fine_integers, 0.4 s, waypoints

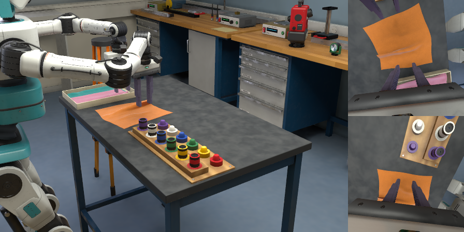R 517 -130 51, -1 2 -100, -98 -20 0, 42. L 492 53 60, -1 -2 -100, -100 1 1, 44. Base. Camera -85 -1545 628, 43 82 -39, 88 -47 -2
51683,-12955,5141,-24240,19785,276,4202,49202,5295,5953,22013,-22134,161,4399,0,0,0

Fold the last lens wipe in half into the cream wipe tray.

51918,-11796,5164,-24443,19639,67,4202,49162,5458,5986,22202,-22127,-74,4399,0,1,-154
